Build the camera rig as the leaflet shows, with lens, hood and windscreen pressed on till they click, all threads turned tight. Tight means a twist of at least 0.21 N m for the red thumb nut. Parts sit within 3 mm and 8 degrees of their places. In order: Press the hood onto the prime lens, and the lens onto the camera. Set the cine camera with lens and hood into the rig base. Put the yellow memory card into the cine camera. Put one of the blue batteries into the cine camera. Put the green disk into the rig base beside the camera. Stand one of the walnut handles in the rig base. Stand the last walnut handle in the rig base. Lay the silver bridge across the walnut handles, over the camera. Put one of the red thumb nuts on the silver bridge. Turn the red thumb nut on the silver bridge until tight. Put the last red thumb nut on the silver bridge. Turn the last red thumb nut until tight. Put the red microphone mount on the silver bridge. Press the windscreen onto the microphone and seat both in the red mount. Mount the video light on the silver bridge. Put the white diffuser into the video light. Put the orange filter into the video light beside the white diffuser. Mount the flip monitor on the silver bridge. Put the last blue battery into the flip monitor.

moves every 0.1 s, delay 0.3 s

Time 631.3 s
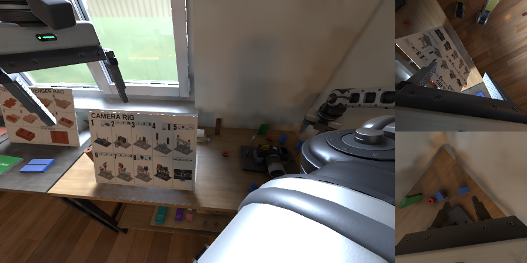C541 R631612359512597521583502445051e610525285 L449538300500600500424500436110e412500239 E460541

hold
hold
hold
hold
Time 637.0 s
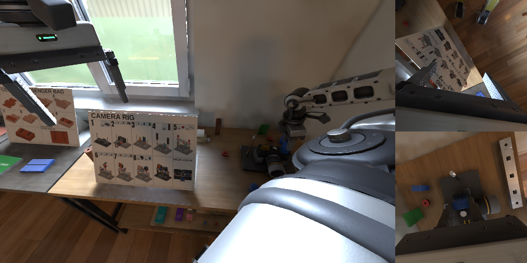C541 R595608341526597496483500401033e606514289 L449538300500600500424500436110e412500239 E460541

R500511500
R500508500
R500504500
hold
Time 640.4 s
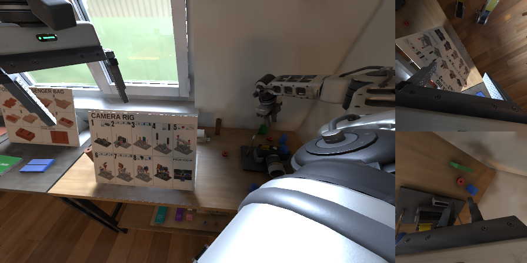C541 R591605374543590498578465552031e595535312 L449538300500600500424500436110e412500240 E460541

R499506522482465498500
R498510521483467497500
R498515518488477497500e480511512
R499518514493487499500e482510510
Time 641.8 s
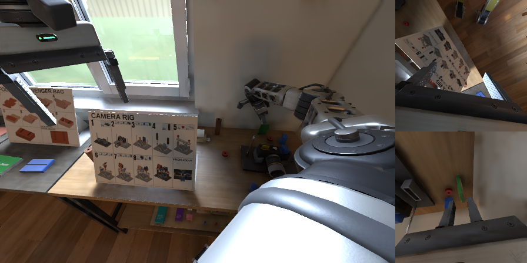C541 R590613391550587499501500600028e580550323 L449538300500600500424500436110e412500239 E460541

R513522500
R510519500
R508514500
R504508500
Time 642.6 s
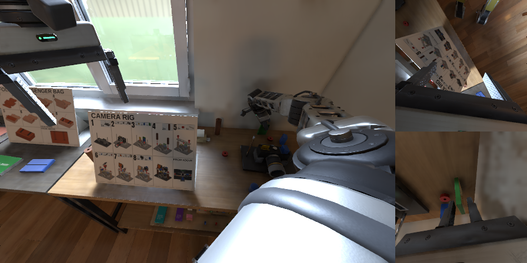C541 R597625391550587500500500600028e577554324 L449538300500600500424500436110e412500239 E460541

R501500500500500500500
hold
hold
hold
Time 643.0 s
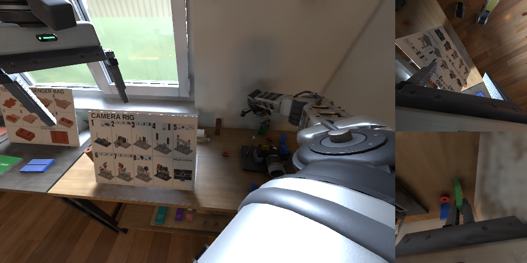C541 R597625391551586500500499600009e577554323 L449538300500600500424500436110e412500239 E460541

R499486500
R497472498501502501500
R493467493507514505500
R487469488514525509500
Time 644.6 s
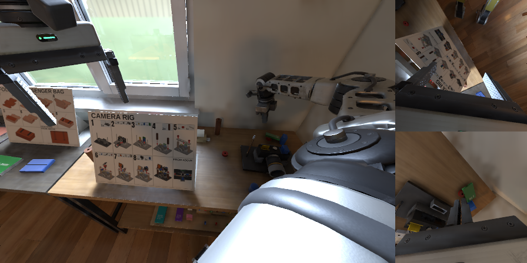C541 R587607382531595502560479578004e592539315 L449538300500600500424500436110e412500239 E460541

R462452483505507516500
R459450483507510525511
R459449483506510526500
R460449482504508519500
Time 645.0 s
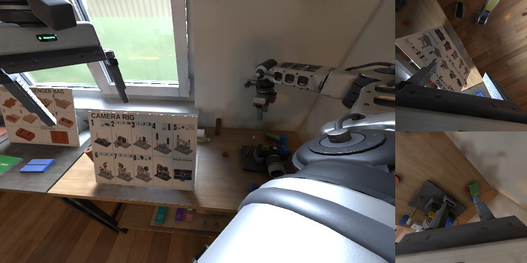C541 R576592377523597504564482575058e595534312 L449538300500600500424500436110e412500239 E460541

R466456485502504511500
R475467488500501505500
R485480493
R495492498
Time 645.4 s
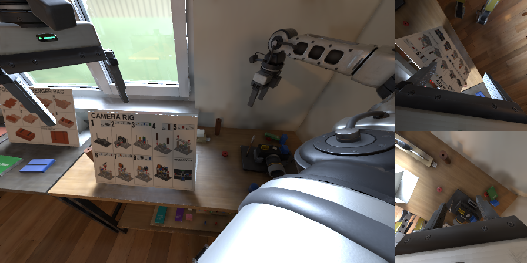C541 R559570370493599512576498565069e601526303 L449538300500600500424500436110e412500240 E460541

hold
hold
hold
B500500503
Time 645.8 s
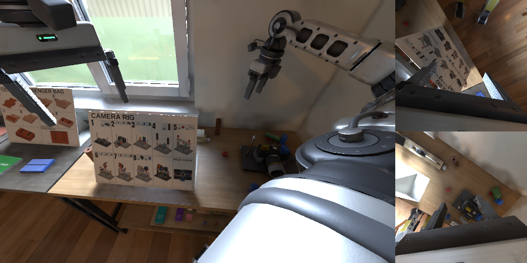C541 R553563367490599511576500565069e600527305 L449538300500600500424500436110e412500239 E460541

B500500512
B500500523
R498500500 B500500534
B500500544
L499500499 B500500554
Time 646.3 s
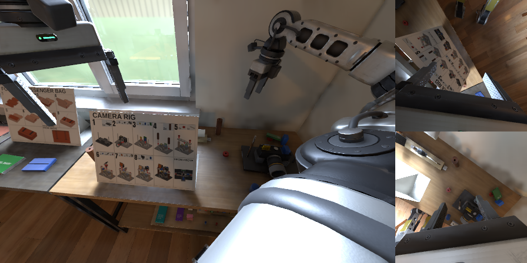C541 R553563367490599511576500565069e599527305 L449538300500600500424500436110e412500239 E460541

B500500561
R499500500 B500500567
B500500572
B500500576
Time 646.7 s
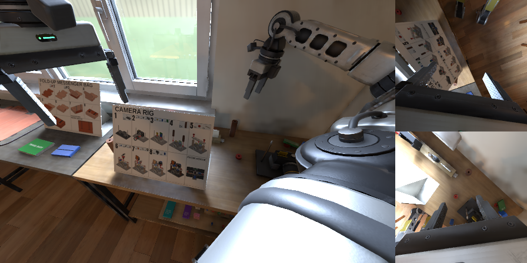C541 R553563367490599511576500565069e600527305 L448538299500600500424500436110e412500239 E460541

B500500577
B500500576
L500500500 B500500573
B500500569
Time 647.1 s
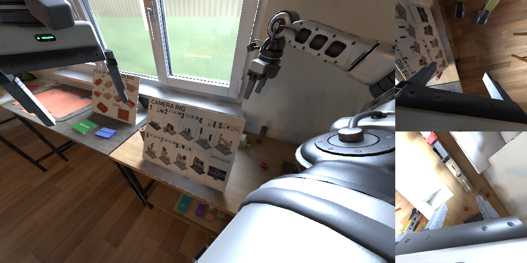C541 R553563367490599511576500565069e600527305 L448538299500600500424500436110e412500239 E460541

B500500564
B500500557
B500500548
B500500539
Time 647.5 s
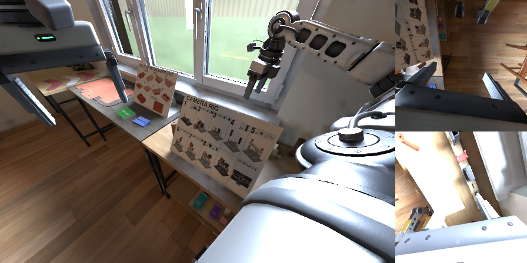C541 R553563367490599511576500565069e600527305 L448538299500600500424500436110e412500239 E460541

R501500500 B500500529
L501500501 B500500517
R502500499 B498500506
B489500500
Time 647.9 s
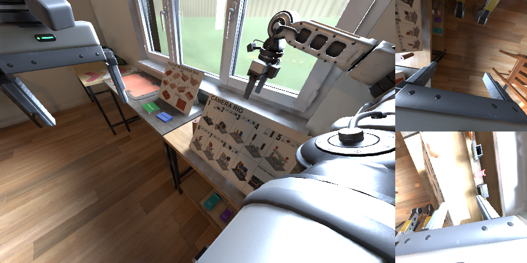C541 R553563367490599511576500565069e600527305 L448538299500600500424500436110e412500239 E460541

B474500499
B460500500
B455500500
B460500500
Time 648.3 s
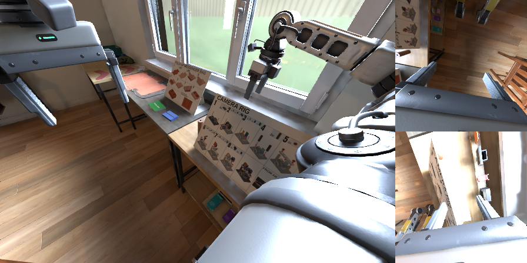C542 R554563367491599511576500565069e601527304 L449539300500600500424500436110e413500239 E460541

B474500500
R498501502 B491500499
B501500493
B503500482
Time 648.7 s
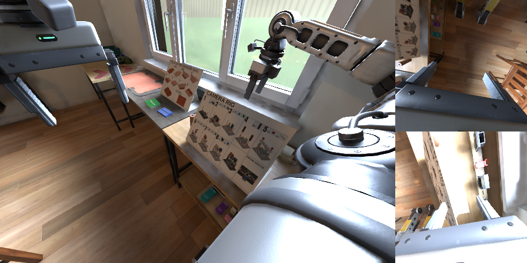C541 R553563367490599512576500565069e600527305 L449538300500600500424500436110e412500240 E460541

R501500500 B501500470
R503499499 L503499499 B500500460
R502500500500501500500 B499500450
B499500442
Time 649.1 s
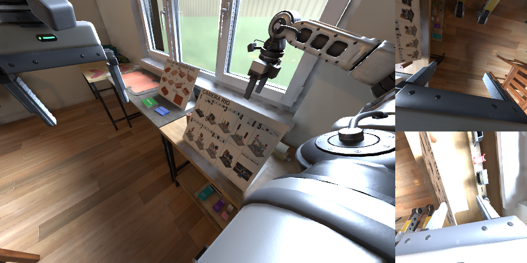C541 R553563367490599511576500565069e601527304 L449538300500600500424500436110e413500240 E460541

R501500499 B500500435
L501500500 B500500430
B500500426
B500500424
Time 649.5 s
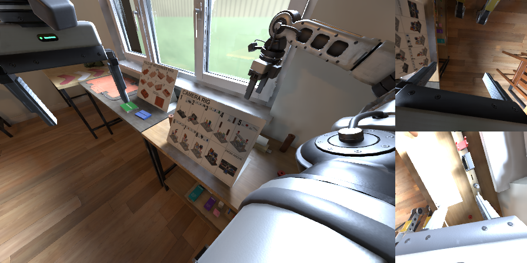C541 R554563367491599511577500564069e603527302 L449538300500600500424500436110e413500242 E460541

R501500500 B500500423
B500500425
R500500500 B500500429
B500500433
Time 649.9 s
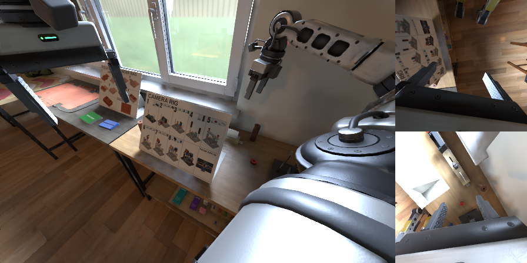C541 R554563367490599511577500564069e601527304 L449538300500600500424500436110e412500240 E460541

B500500439
B500500448
R499500500 B500500457
L499500500 B500500467
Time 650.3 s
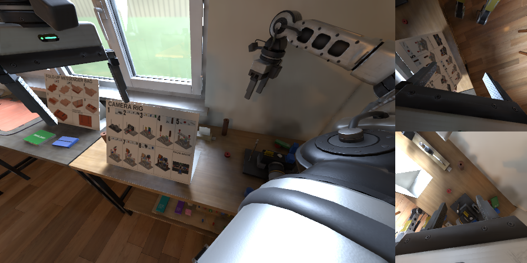C541 R554563367490599511577500564069e601527304 L449538300500600500424500436110e412500240 E460541

R499500500 B500500477
R499500500 L499500500 B500500488
R498500500 L499500499
hold
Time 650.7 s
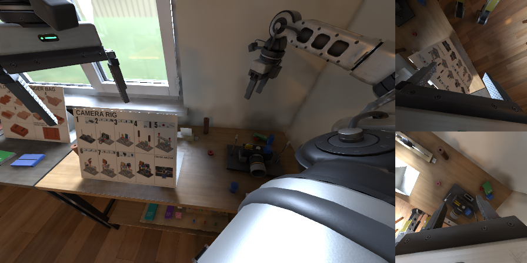C541 R554563367490599511577500564069e600527304 L449538300500600500424500436110e412500240 E460541

hold
hold
R502501501
R510506506500503501500
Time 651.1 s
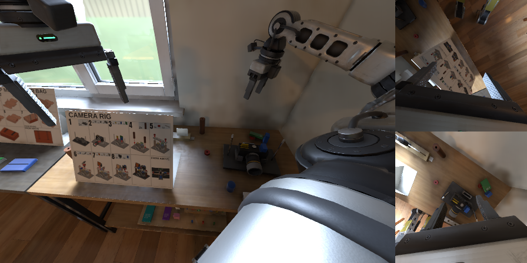C541 R553563367490599511577500564069e600527305 L449538299500600500424500436110e412500239 E460541

R520511511499509502500
R528516515497521503500
R532519518496533505500
R531519517496538506500
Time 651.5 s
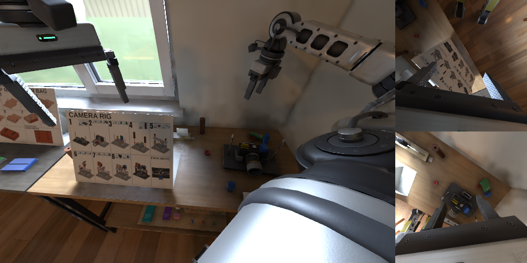C541 R555564368490599511578500563069e601526304 L449538299500600500424500436110e412500239 E460541

R528517515495539506500
R526516514495538507500
R524517513495538506500
R523518511494538506500
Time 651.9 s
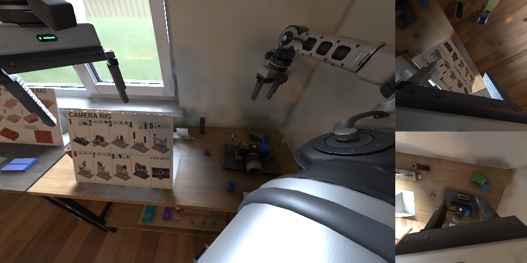C541 R568572375488599511597509523069e601525303 L449538299500600500424500436110e412500239 E460541

R521518510493538506500
R520519509493539506500
R519521508493539506500
R517524504493538505500
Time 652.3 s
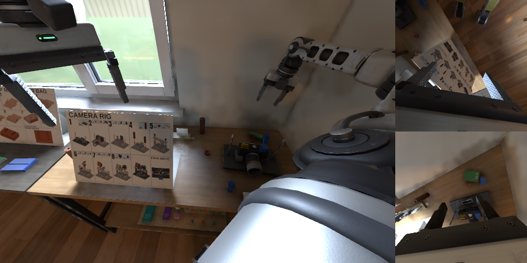C541 R579579381484598510592519464069e600526304 L449538299500600500424500436110e412500239 E460541

R513526501493538505500
R509529499492538506500
R506532498491538506500
R504534498491538506500
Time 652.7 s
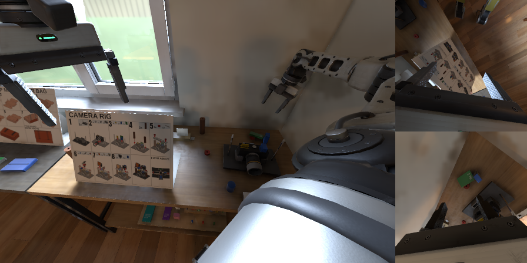C541 R587589384481598510554519418069e599528307 L449538299500600500424500436110e412500239 E460541

R502536499491538505500
R501541499491537505500
R501544499491534505500
R501540499494521503500
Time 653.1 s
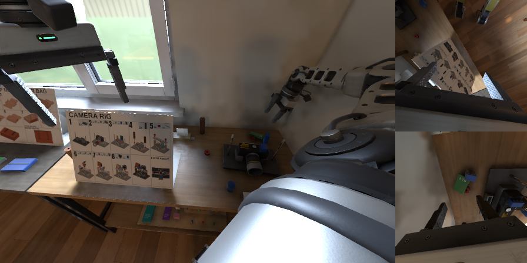C541 R591603383477597509497509400069e598531309 L449538299500600500424500436110e412500239 E460541

R501532500498508501500
R500517500
R500505500
hold
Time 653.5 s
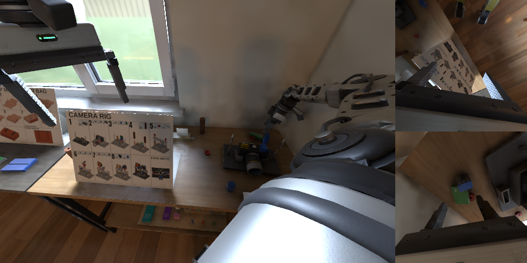C541 R591619383475596508454496412069e594539313 L449538299500600500424500436110e412500239 E460541

R500500500500500500500
hold
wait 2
R498506501499501499500
R495512502498501498500
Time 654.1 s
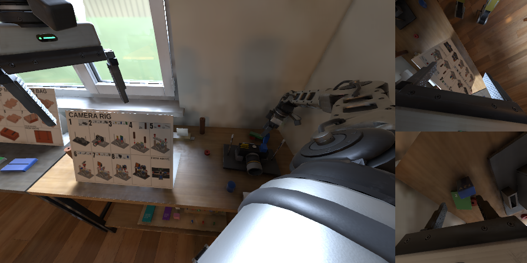C541 R591626383475596509451495413069e593542314 L449538299500600500424500436110e412500239 E460541

R494518503499501498500
R495520503500501498500
R496518501
R497513501
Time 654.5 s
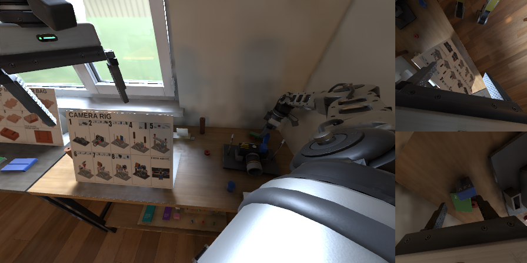C541 R590629384477597507450494414069e591544315 L449538299500600500424500436110e412500239 E460541

R499507500
R500502500
hold
R499500500499500500476
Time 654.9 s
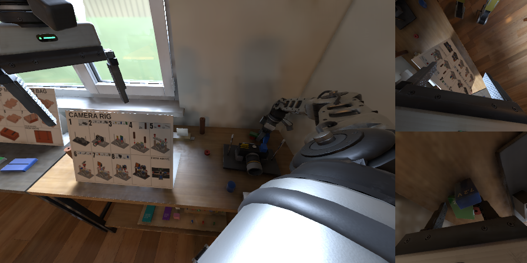C541 R588636384478597507449495414069e588550317 L449538299500600500424500436110e412500239 E460541

hold
hold
hold
hold
hold
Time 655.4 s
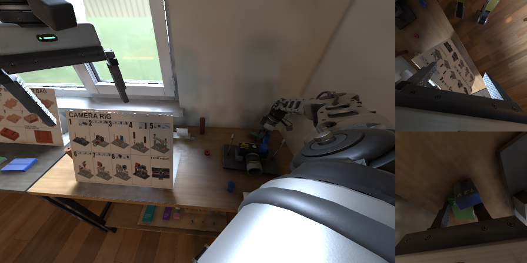C541 R588636384478597507449494414050e587550317 L449538299500600500424500436110e412500239 E460541

hold
R500494501
R498487501
R496480502
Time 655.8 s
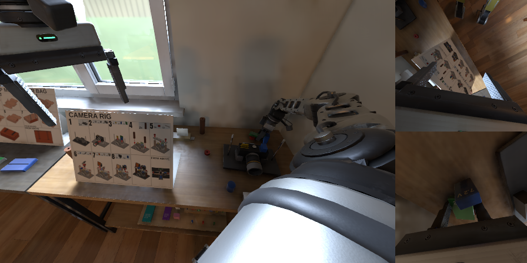C541 R588636384478597507449494414050e587550317 L449538299500600500424500436110e412500239 E460541

R495475503
R494475504
R495478503
R497487502
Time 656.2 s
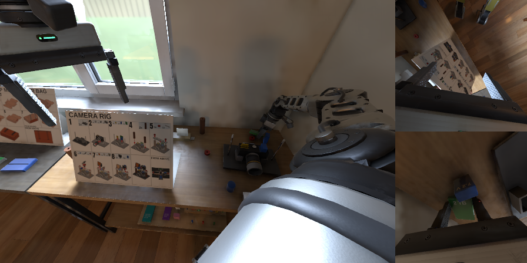C541 R587631385478597507449495414050e589547316 L449538299500600500424500436110e412500239 E460541

hold
hold
hold
R493491506504497497500
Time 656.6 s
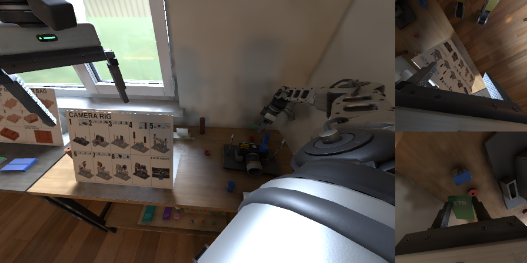C541 R585622386478597507449495414050e591543315 L449538299500600500424500436110e412500240 E460541

R485484514507493492500
R477487520513486484500
R470495524517480476500
R468497520518478471500
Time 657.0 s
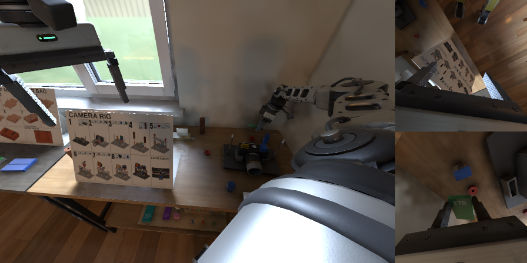C541 R584621387480598509450497413050e592542315 L449538299500600500424500436110e412500239 E460541

R469497513517478469500
R471497505514479467500
R471496501511480465500e483514512
R472495499509482464500e477517515
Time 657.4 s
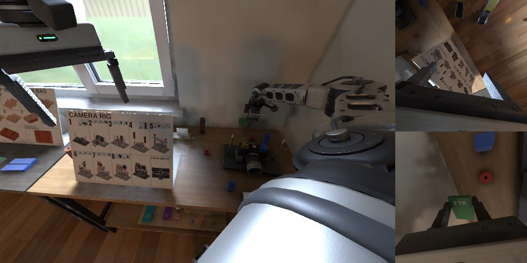C541 R572618396507596528480529407050e591542316 L449538299500600500424500436110e412500239 E460541

R472494496507484462500e472520516
R471495493505486461500
R469496491503489460500
R466501488500492459500e445524517
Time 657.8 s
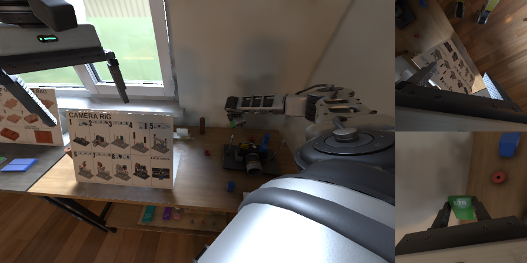C541 R559616397540576551528543414050e584548321 L449539299500600500424500436110e412500239 E460541

R463507488499495461500e434518516
R470514491500497474500e444515509
R482520494500499488500e461511503
R493515497500500496500e480505500
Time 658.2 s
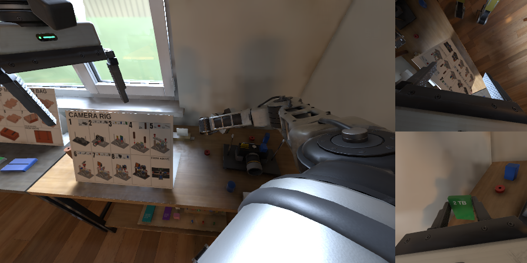C541 R543616392568535564564512425050e565559328 L449538299500600500424500436110e412500239 E460541

hold
R500501499
hold
hold
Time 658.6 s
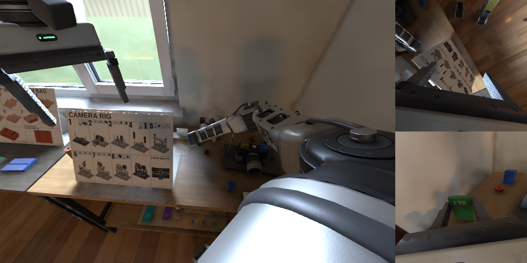C541 R536622390573522565567501426050e546563330 L449538299500600500424500436110e412500239 E460541

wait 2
R500503500499500500500
R500507501
R500508501499500501500e494500501
R500507501e494498501
R500504501e496499501
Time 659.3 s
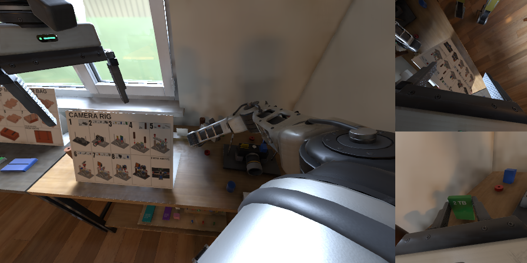C541 R536622390573523565567500426050e546564330 L449538299500600500424500436110e412500239 E460541

hold
hold
hold
R500501500499500500513
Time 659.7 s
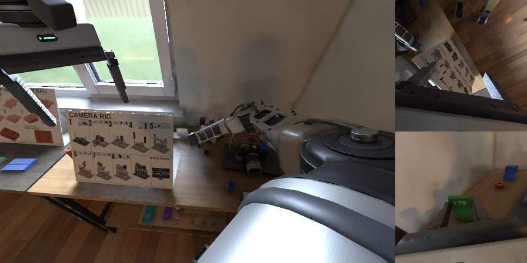C541 R536625390572524565567500425050e544564331 L449538299500600500424500436110e412500239 E460541

hold
hold
hold
hold
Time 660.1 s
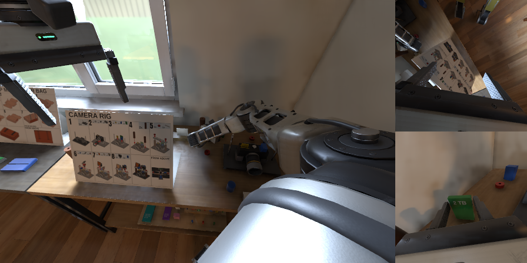C541 R536625390572524565567500425063e544563331 L449538299500600500424500436110e412500240 E460541

hold
R496498496
R489496490e493495502
R486491488498500504500e496484506
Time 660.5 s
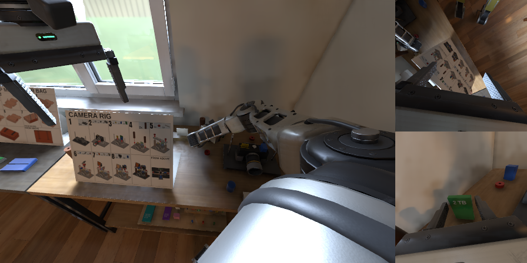C541 R536625390572524565567500425063e544563331 L449538299500600500424500436110e412500239 E460541

R488483490494501511500e510474508
R494479494489503518503e526468507
R497481497484503525500e538468503
R499483499481504530500
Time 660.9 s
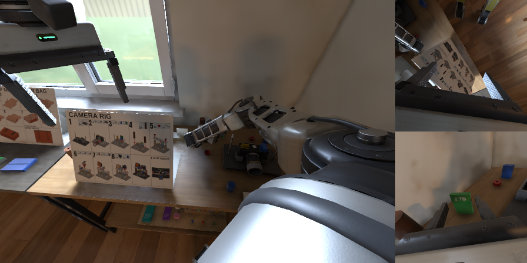C541 R531622386571529564567501426063e542560332 L449538299500600500424500436110e412500239 E460541

R500484499480505531500
R501486501480506530500
R502487503479507529500
R505492505478507529503
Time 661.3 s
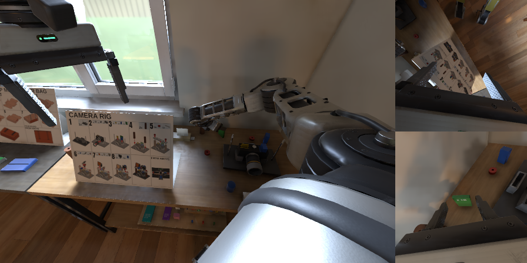C541 R530614385555569548561507421066e558547333 L449538299500600500424500436110e412500240 E460541

R509499508478507528500
R510507509482506523500
R508514507488504516500
R504513504493502509500
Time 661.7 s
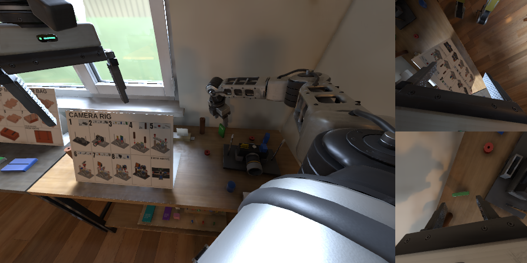C541 R532610386520597517549505413069e571541329 L449538299500600500424500436110e412500240 E460541

R502507502497501503500
R500502500
hold
hold
